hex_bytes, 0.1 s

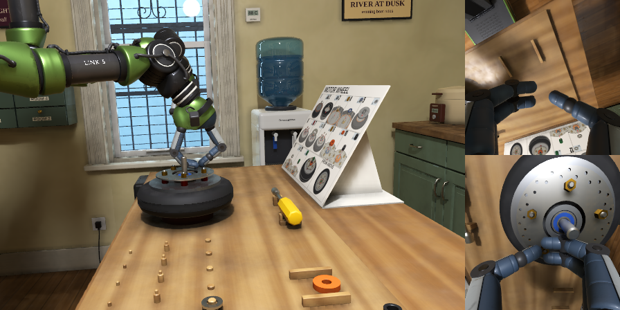R -82 178 820, 0 100 0, -98 0 -18, 0, tips 0 -9 129, 12 7 130, -12 8 130. L -139 116 1153, 0 100 0, 42 0 91, 16, tips 0 17 129, 12 -16 131, -12 -16 131. Base. Camera 284, -1 18 98, 100 4 0

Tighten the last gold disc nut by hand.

80D8037FD7E37F7AA8FFF80080F7F6800800800800800800800800800800800800DF0800800800800800800800800800800800800
